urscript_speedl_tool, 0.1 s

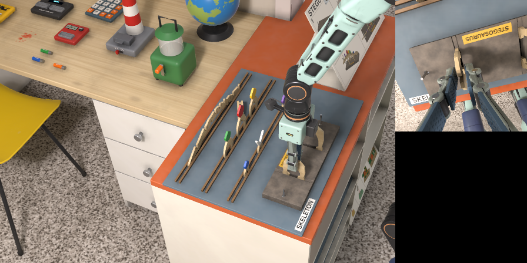R 155 1186 979, 0 100 -1, 47 1 88, 16. Base. Camera 1277, -7 73 68, 100 9 0

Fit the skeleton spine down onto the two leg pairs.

speedl(in_tool([0.000, 0.000, 0.000, 0.00, 0.00, 0.00]), a=5)
rq_move(225)
set_base([0.000, 0.000, 0.00])
